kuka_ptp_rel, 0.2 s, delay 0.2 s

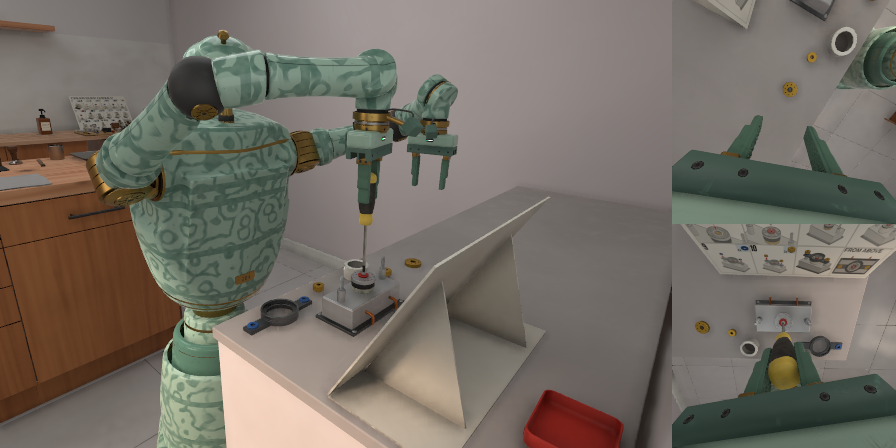R joints 138 -2 -104 67 -88 111 -166, 501 50 251, -1 0 -100, 27 -96 0, 29. L joints 130 65 -93 106 160 -138 18, 460 348 221, 0 0 -100, -98 -22 0, 58. Torso joints 225. Base. Camera 960 -549 447, -63 70 -32, 74 67 2

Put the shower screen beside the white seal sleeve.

R: PTP_REL {A1 0.21, A2 -0.01, A3 -0.13, A4 0.18, A5 0.28, A6 -0.08, A7 24.65}
R: GRIP(19.1)
